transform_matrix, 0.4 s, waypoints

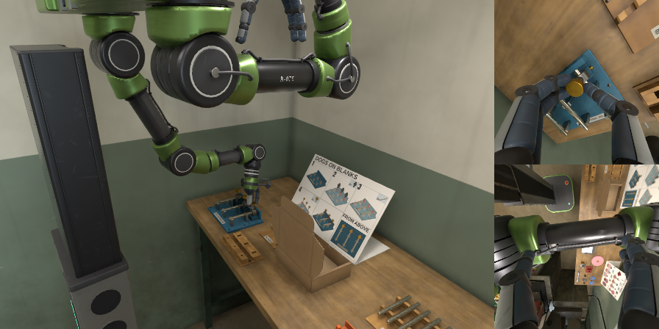R 261 -219 1630, 0 0 -100, 100 0 0, 126, tips 0 -75 146, 12 74 147, -12 74 147. L 563 223 939, 20 15 -97, -78 -57 -25, 17, tips 0 18 145, 12 -16 146, -12 -15 146. Base. Camera -189 -737 1642, 55 74 -39, 80 -60 0
right matrix: 0.000 1.000 0.001 0.261 1.000 0.000 0.001 -0.219 0.001 0.001 -1.000 1.630; gripper: 0.126; thumb: 0.000 -0.075 0.146; index: 0.012 0.074 0.147; middle: -0.012 0.074 0.147
left matrix: 0.593 -0.780 0.201 0.563 -0.805 -0.575 0.145 0.223 0.002 -0.248 -0.969 0.939; gripper: 0.017; thumb: 0.000 0.018 0.145; index: 0.012 -0.016 0.146; middle: -0.012 -0.015 0.146
base: 0.000 0.000 0.000

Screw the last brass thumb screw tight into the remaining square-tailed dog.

right matrix: 0.000 1.000 0.002 0.261 1.000 0.000 0.001 -0.219 0.001 0.002 -1.000 1.631
left matrix: -0.436 -0.874 0.216 0.563 -0.900 0.424 -0.102 0.226 -0.002 -0.239 -0.971 0.939; gripper: 0.002; thumb: 0.000 0.004 0.139; index: 0.012 -0.007 0.142; middle: -0.012 -0.005 0.143
base: 0.000 0.000 0.001
